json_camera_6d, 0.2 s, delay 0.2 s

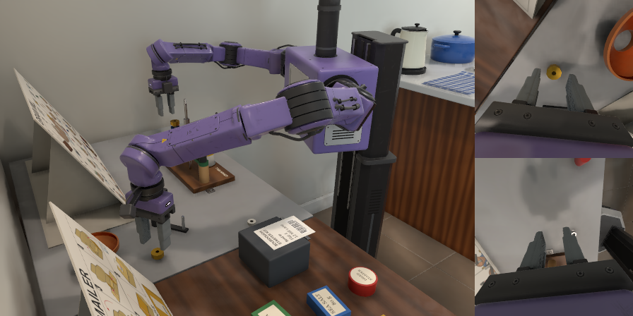R -259 -171 1450, 2 90 44, 85 -25 47, 32. L -186 185 904, 2 90 43, -90 -17 41, 45. Base. Camera 613, -2 -90 -44
{"right": {"position": [-0.259, -0.171, 1.450], "rotation": [-0.530, -0.365, 0.766, 0.848, -0.254, 0.466], "gripper": 0.032}, "left": {"position": [-0.186, 0.185, 0.904], "rotation": [-0.441, 0.397, -0.805, -0.897, -0.173, 0.406], "gripper": 0.045}, "base": [0.000, 0.000, 0.000]}

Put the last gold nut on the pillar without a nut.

{"right": {"position": [-0.259, -0.171, 1.450], "rotation": [-0.530, -0.365, 0.766, 0.848, -0.254, 0.466], "gripper": 0.032}, "left": {"position": [-0.185, 0.210, 0.919], "rotation": [-0.440, 0.404, -0.802, -0.898, -0.183, 0.401], "gripper": 0.045}, "base": [0.000, 0.000, 0.000]}
